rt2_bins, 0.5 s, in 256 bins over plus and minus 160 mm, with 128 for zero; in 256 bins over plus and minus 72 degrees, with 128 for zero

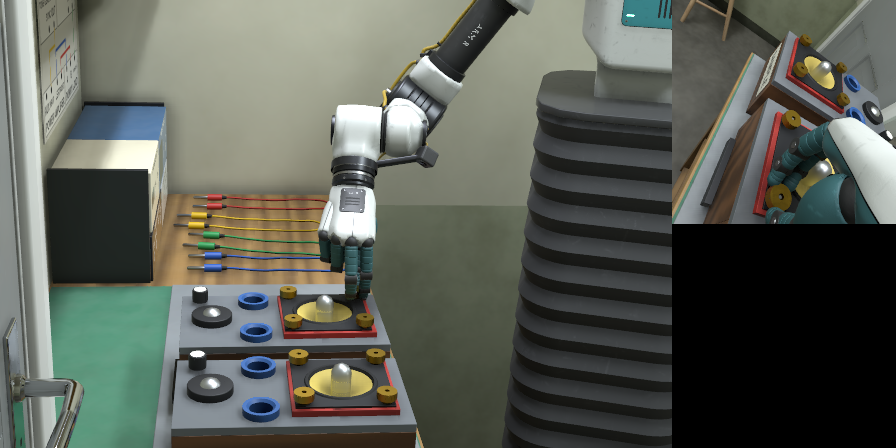R 439 -364 132, 0 0 -100, 98 17 0, 17, tips 12 31 124, 24 60 125, 7 65 125, -10 42 56, -22 41 51. Base. Camera 1743 -95 697, -92 -21 -34, -24 97 4

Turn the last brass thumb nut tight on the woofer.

0 128 127 128 128 128 215 178 130 125 128 128 135 128 128 129 128 128 126 134 128 126 134 128 128 128
